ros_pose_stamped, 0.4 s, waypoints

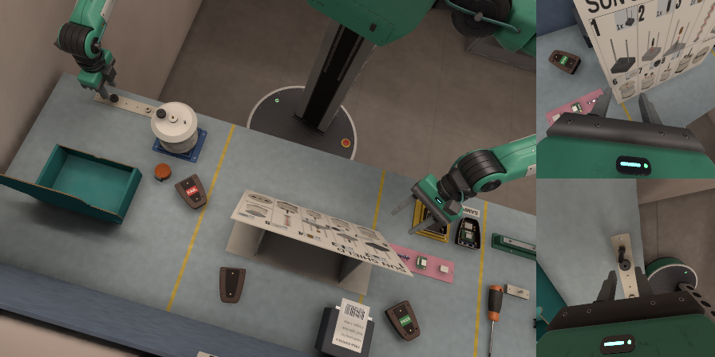R 557 -500 68, -1 2 -100, -96 -29 0, 34. L 465 397 203, 54 -19 -82, -32 -95 1, 50. Base. Camera 849 134 1030, -32 -9 -94, -54 84 11
right_pose: {position: {x: 0.5566, y: -0.5002, z: 0.0683}, orientation: {x: -0.803, y: 0.596, z: 0.007, w: 0.005}}
right_gripper: {position: 0.0339}
left_pose: {position: {x: 0.4650, y: 0.3970, z: 0.2026}, orientation: {x: 0.942, y: -0.152, z: 0.293, w: 0.052}}
left_gripper: {position: 0.0505}
base: {forward: 0.0000, left: 0.0000, turn_left: 0.000}

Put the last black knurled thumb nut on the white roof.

right_pose: {position: {x: 0.5575, y: -0.4983, z: 0.0279}, orientation: {x: -0.805, y: 0.593, z: 0.004, w: 0.008}}
left_pose: {position: {x: 0.4651, y: 0.3971, z: 0.2026}, orientation: {x: 0.942, y: -0.152, z: 0.293, w: 0.053}}
base: {forward: -0.0001, left: -0.0001, turn_left: 0.000}
